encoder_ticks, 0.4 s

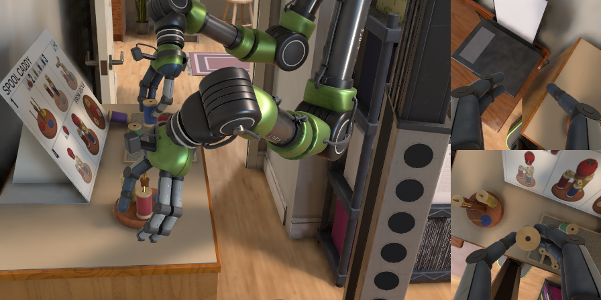R joints -36 20 99 42 -99 93, 485 166 1148, 26 21 -94, 64 -77 1, 24, tips 0 -20 145, 12 21 147, -12 21 147. L joints 62 5 118 48 -102 81, 387 583 1158, 35 35 -87, 71 -71 0, 67, tips 0 43 145, 12 -42 146, -12 -42 146. Torso joints 827. Base. Camera 173 1203 1629, 12 -87 -47, -99 -16 5
1638,2274,3170,2521,922,3102,24,0,-20,145,12,21,147,-12,21,147,2754,2099,3394,2596,886,2975,67,0,43,145,12,-42,146,-12,-42,146,827,0,0,2048

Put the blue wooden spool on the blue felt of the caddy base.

1516,2350,3057,2520,955,3080,9,0,-6,140,12,9,143,-12,8,143,2754,2099,3395,2596,886,2975,68,0,43,145,12,-41,146,-12,-41,146,827,0,0,2048
